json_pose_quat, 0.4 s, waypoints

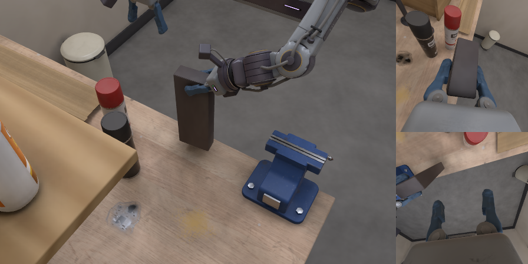R 395 -156 356, 0 0 -100, 0 -100 0, 72. L 423 -5 263, 8 -82 -57, -99 -11 1, 38. Camera 953 359 892, -51 -35 -78, -54 84 -3
{"right": {"position": [0.395, -0.156, 0.356], "rotation": [0.001, -1.000, 0.000, 0.000], "gripper": 0.072}, "left": {"position": [0.423, -0.005, 0.263], "rotation": [0.311, 0.661, -0.591, 0.342], "gripper": 0.038}}

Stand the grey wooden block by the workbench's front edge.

{"left": {"position": [0.400, -0.017, 0.236], "rotation": [0.329, 0.629, -0.625, 0.325], "gripper": 0.000}}
